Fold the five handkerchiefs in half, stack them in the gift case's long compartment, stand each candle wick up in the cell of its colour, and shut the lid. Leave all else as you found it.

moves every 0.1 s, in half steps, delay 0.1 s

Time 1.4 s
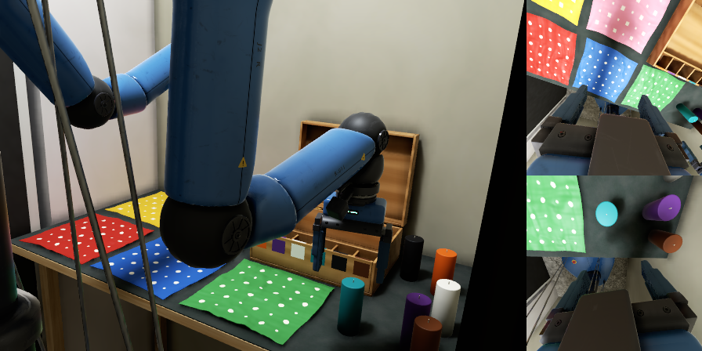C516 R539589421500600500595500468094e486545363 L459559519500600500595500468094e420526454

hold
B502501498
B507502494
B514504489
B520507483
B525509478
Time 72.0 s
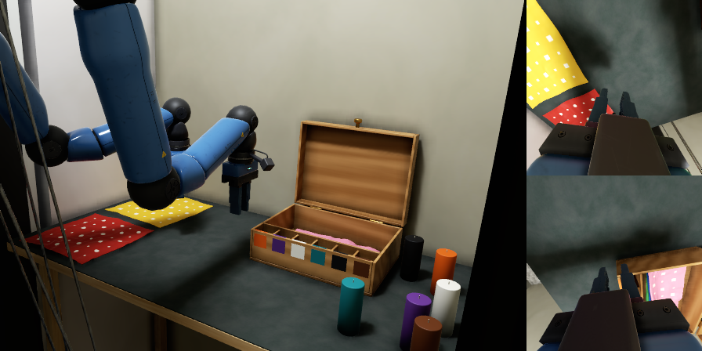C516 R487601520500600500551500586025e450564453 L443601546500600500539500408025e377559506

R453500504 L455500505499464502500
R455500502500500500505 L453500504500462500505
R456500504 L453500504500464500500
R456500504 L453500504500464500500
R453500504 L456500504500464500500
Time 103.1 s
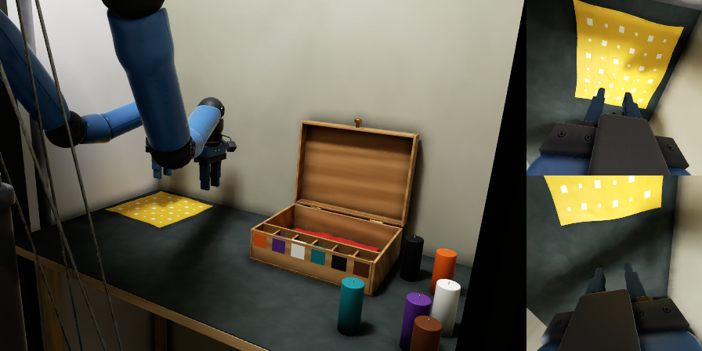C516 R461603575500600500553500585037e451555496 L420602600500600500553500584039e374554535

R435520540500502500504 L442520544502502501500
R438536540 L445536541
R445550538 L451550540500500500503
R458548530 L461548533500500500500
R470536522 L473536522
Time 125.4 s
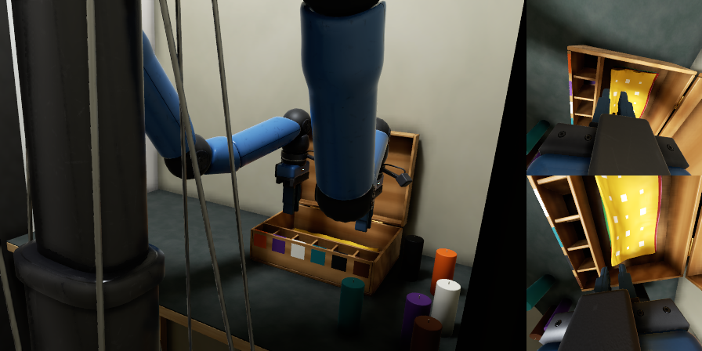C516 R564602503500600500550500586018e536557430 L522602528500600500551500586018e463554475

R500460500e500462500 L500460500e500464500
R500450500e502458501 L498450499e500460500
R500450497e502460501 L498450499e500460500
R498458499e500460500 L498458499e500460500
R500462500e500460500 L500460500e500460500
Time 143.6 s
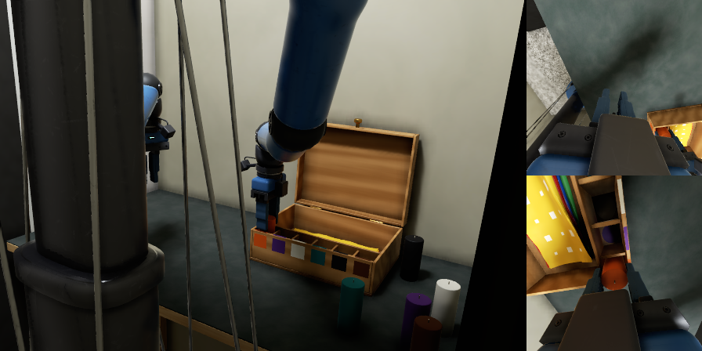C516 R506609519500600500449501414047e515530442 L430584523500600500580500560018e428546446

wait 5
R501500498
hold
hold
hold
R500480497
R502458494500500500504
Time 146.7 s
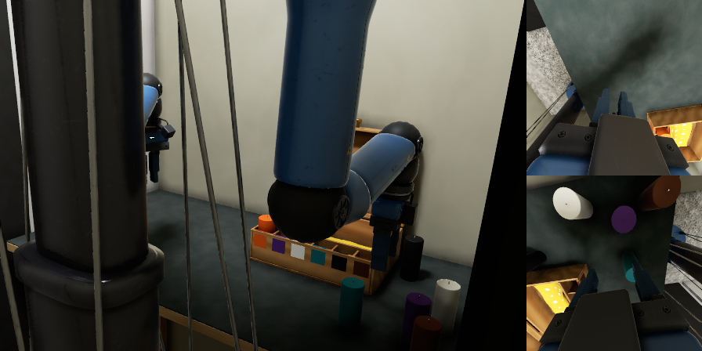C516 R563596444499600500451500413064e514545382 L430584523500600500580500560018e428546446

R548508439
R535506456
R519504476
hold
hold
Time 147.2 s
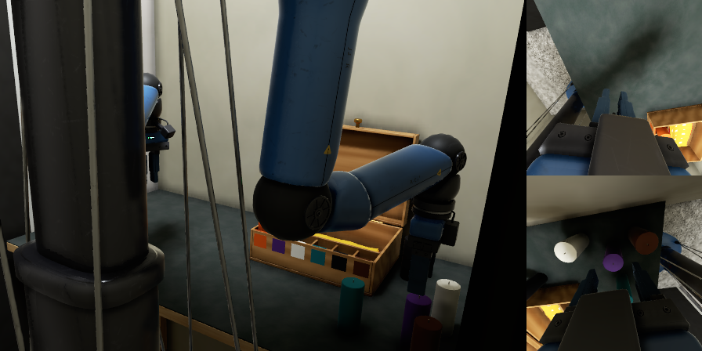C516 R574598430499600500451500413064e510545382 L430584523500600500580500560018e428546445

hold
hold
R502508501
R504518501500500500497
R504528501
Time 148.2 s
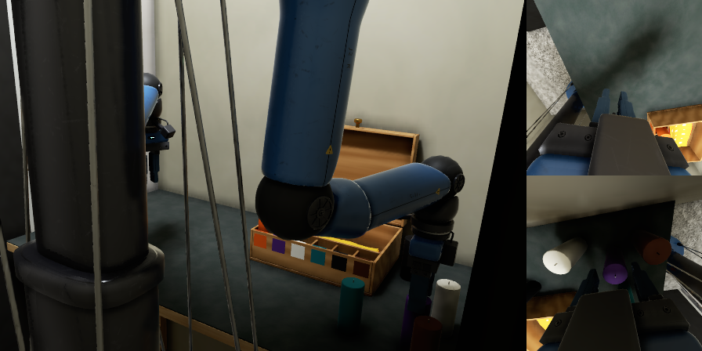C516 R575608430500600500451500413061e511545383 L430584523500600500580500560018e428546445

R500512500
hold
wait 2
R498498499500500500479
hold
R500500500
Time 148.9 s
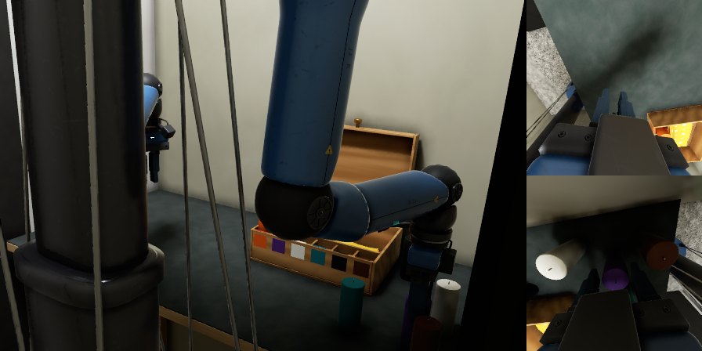C516 R575611430500600500451500413058e510545383 L430584523500600500580500560018e428546445

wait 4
R500500500500500500492
hold
hold
R500480500
R500456500
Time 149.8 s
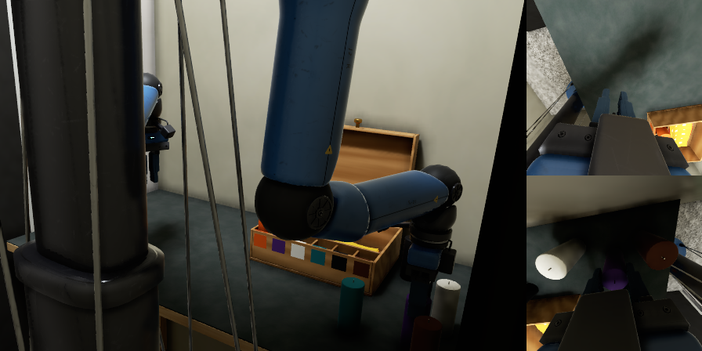C516 R575611430500600500451500413043e511545383 L430584523500600500580500560018e428546445

R499432502
R496414505
R489410514
R482418526
R473444540499500502500
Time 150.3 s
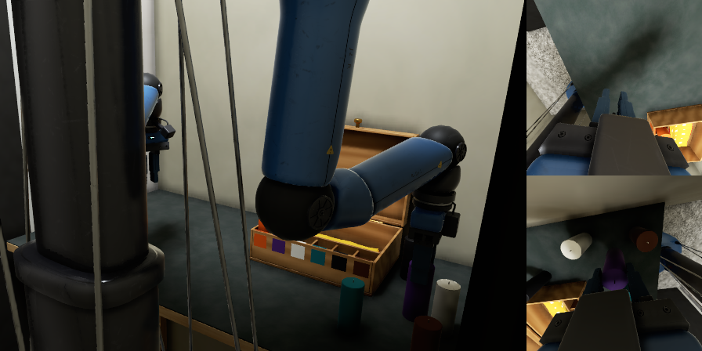C516 R574592432501600500451501413043e511545382 L430584523500600500580500560018e428546446

R466470552499502502500
R456484565
R448488576
R441492584502502501500
R439494587
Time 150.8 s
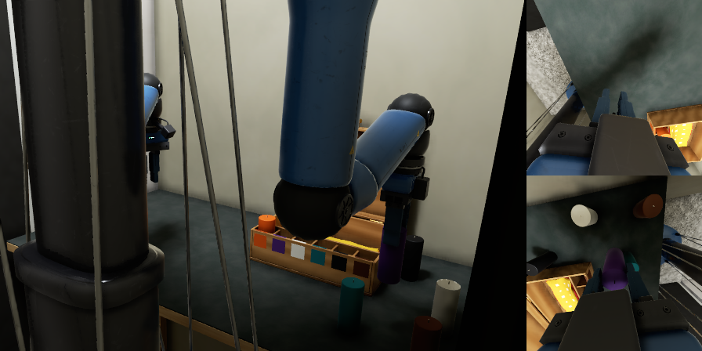C516 R563583447500600499451499413043e517546385 L430584523500600500580500560018e428546446

R441496584
R445498579
R446498577
R446500577
R445500579
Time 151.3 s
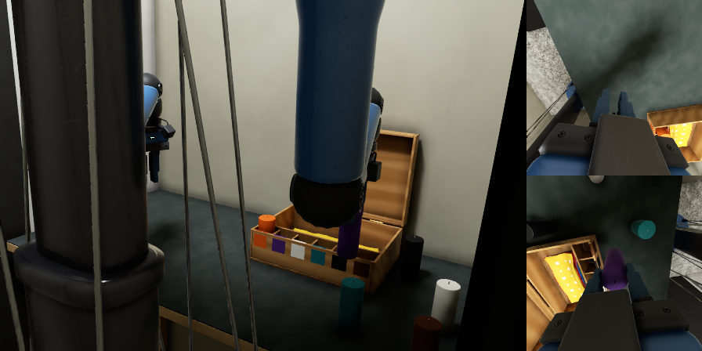C516 R547582470500600499450500414043e523546397 L430584523500600500580500560018e428546445

R445500579
R448500579
R449500577
R448500576
R447502573
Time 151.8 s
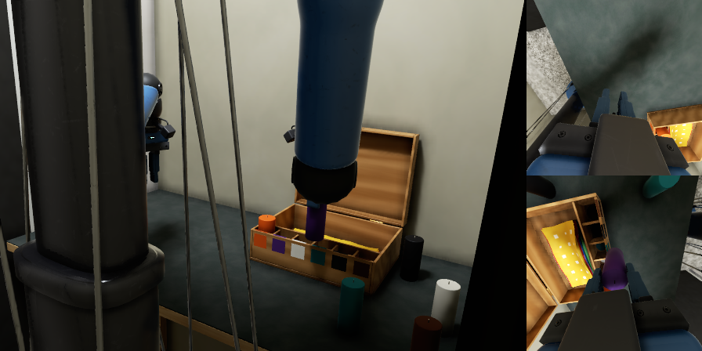C516 R532583491500600499450499414043e524543414 L430584523500600500580500560018e428546445

R451504571
R455508566
R465516551
R475522534
R488514516
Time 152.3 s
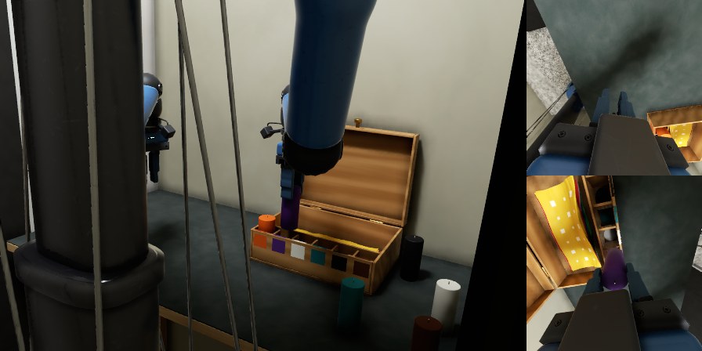C516 R519585510500600499450499414043e520537430 L430584523500600500580500560018e428546445

R496502505
R501500498
hold
hold
hold
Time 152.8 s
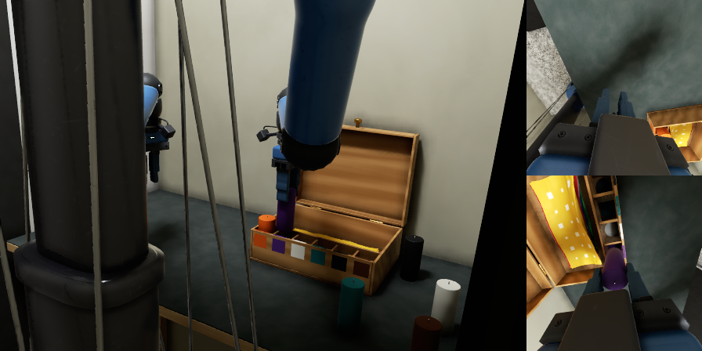C516 R518587512500600500450500413043e520536432 L430584523500600500580500560018e428546445

R500500500
R500504500500502500500
R500506500
R500508500
R500508500
R500508500
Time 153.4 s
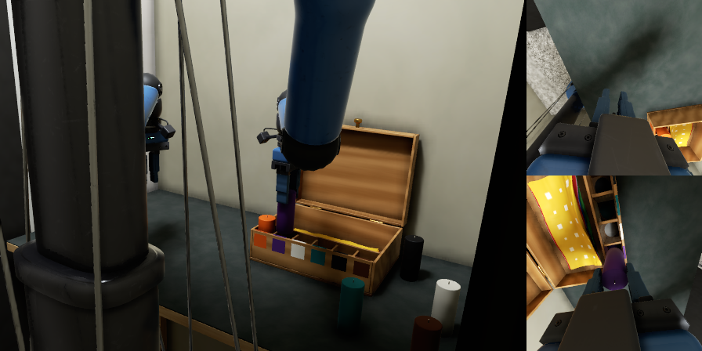C516 R518589512500600500449500414043e520536432 L430584523500600500580500560018e428546446

R500510500
R498510499
R500508500
R501510498
R501510498
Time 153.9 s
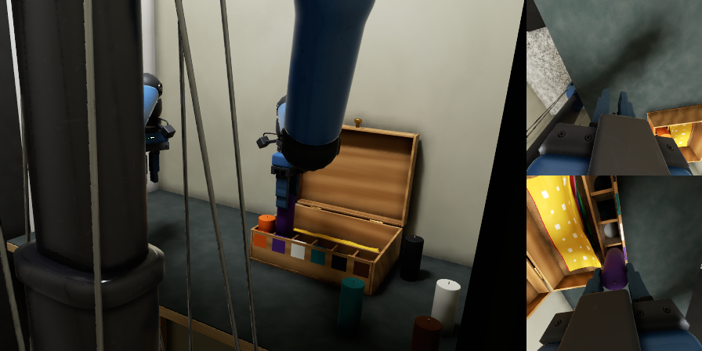C516 R518592512500600500449500414043e520536432 L430584523500600500580500560018e428546446

R498510499
R500508500
R500508500
R500510500
R498510499
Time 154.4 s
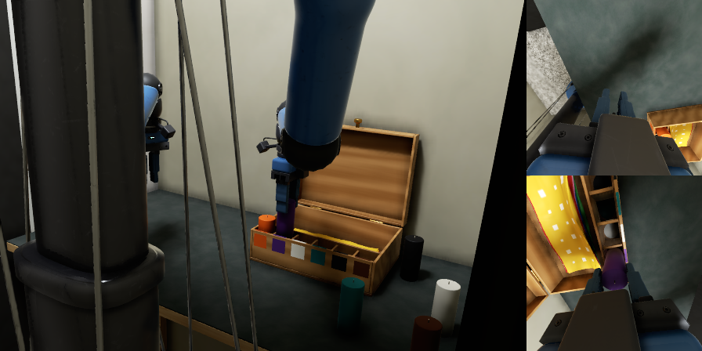C516 R518595512500600500449500414043e520536432 L430584523500600500580500560018e428546445

R500510500
R500510500
R500508500
R500508500
R500510500
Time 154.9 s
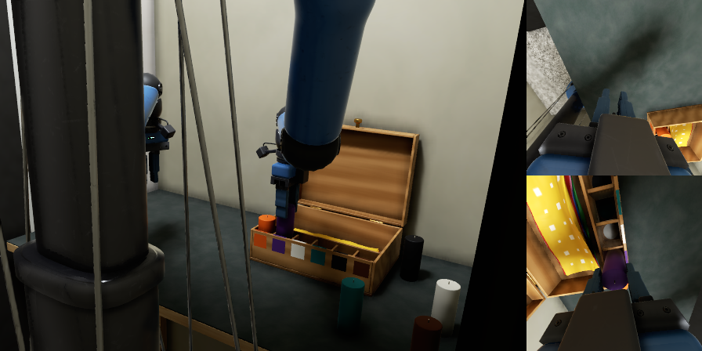C516 R518598512500600500449500414043e520536432 L430584523500600500580500560018e428546445

R500510500
R500510497
R500510497
R500510500
R500508500
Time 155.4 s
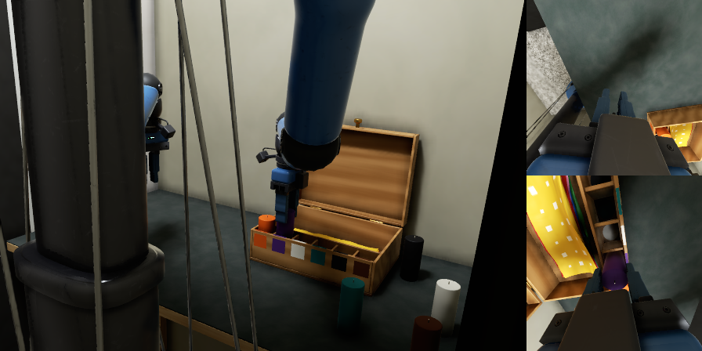C516 R518602512500600500449500414043e520536432 L430584523500600500580500560018e428546445

R500508500
R500510500
R500510500
R500510500
R500510500
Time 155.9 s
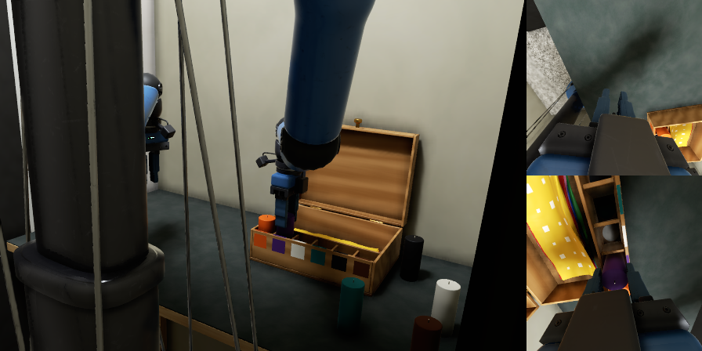C516 R518605512500600500449500414043e520535433 L430584523500600500580500560018e428546445

R500508500
R498508499
R498510499
R500510500
R500508500
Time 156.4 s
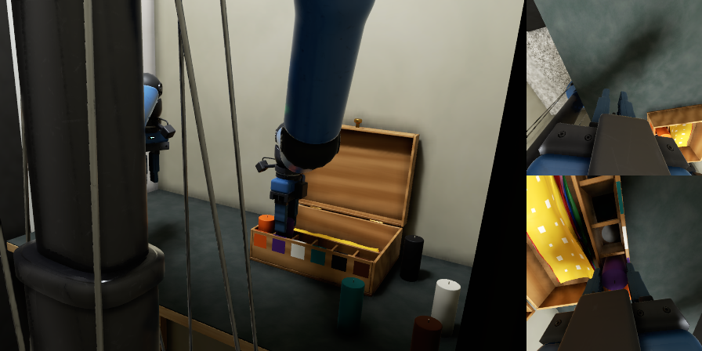C516 R518608512500600500449500414043e520535433 L430584523500600500580500560018e428546445

R500506500
hold
hold
R500502500500500500517
hold
hold
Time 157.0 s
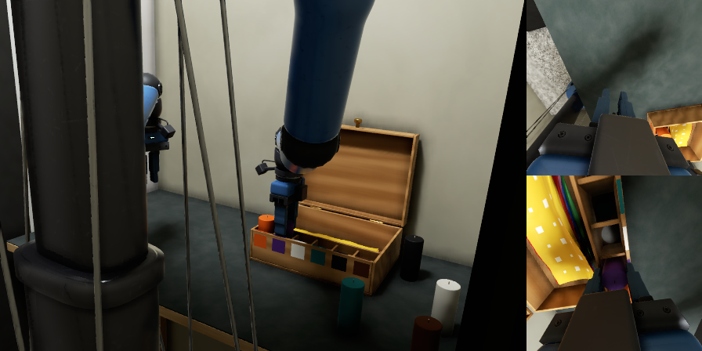C516 R518609512500600500449500414043e520535434 L430584523500600500580500560018e428546445

hold
hold
hold
hold
hold
R501476498
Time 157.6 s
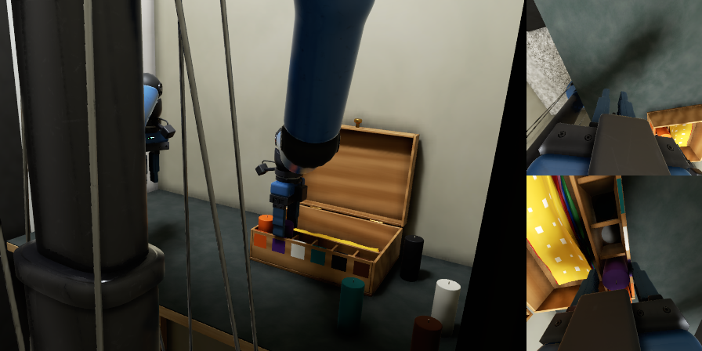C516 R518609512500600500449500414060e520535434 L430584523500600500580500560018e428546446

R502452497500500500504
R518438484
R536436467
R552456454
R562484444498498499500
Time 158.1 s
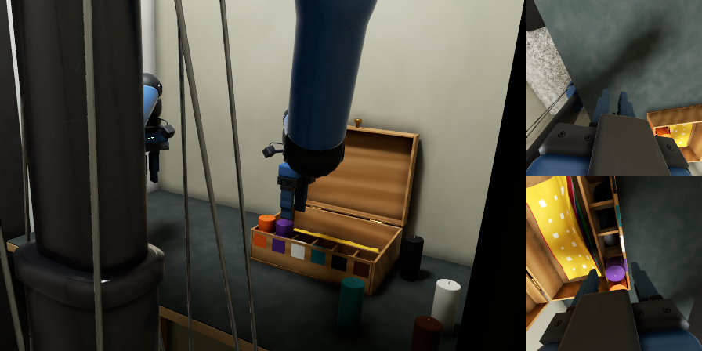C516 R523596507500600500449500414064e521538428 L430584523501600500580500560018e428546446

R568498437
R572498435500498500500
R576498433
R579498430
R577498428
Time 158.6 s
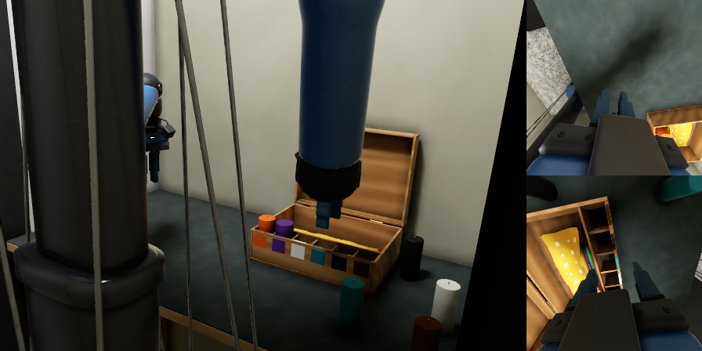C516 R543594490500600500450500413064e526543413 L430584523500600500580500560018e428546446

R579500430498498499500
R577500431
R577500431
R576502433
R575504434
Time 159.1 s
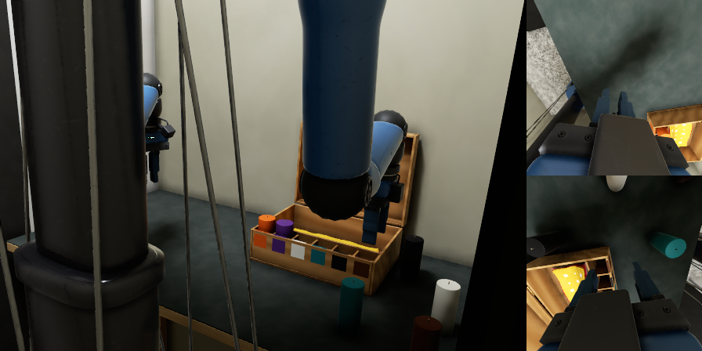C516 R565594470500600500451500413064e527545401 L430584523500600500580500560018e428546446

R573506433
R573506433
R575508434
R572510438
R558508449
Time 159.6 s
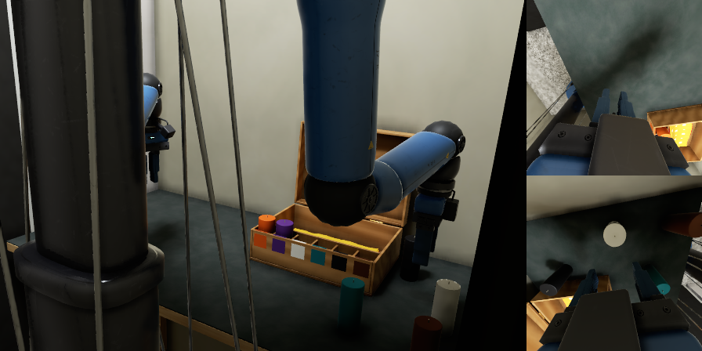C516 R585596452499600500451500413064e527545397 L430584523501600500580500560018e428546446

R543506462
R523504480
hold
hold
hold
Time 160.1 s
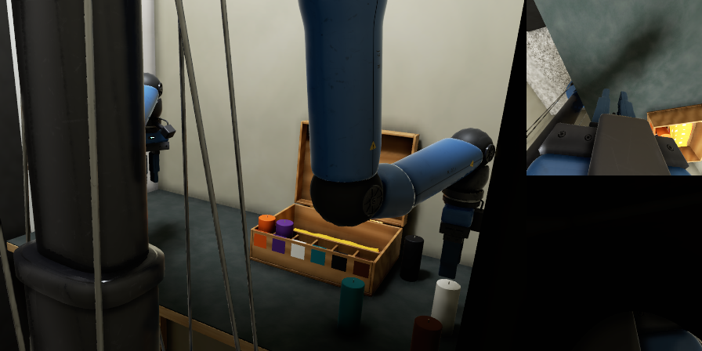C516 R593597445500600500451500413064e529545397 L430584523500600500580500560018e428546445

hold
hold
R503508500
R504518498501498498497
R504528498
R504536498
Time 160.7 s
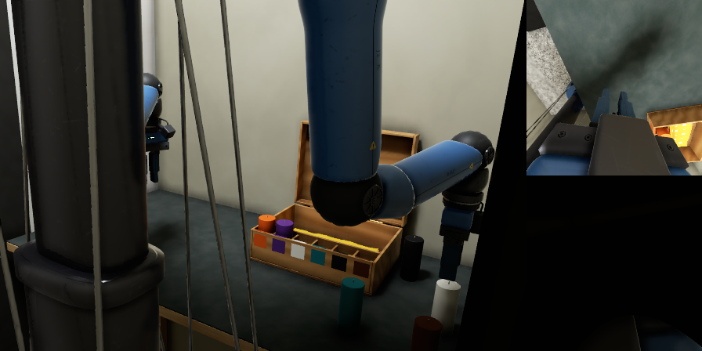C516 R593599445500600500452500412064e529545397 L430584523500600500580500560018e428546445

R504540498502500501495
R501540498
R501532498
R500522500
R500510500
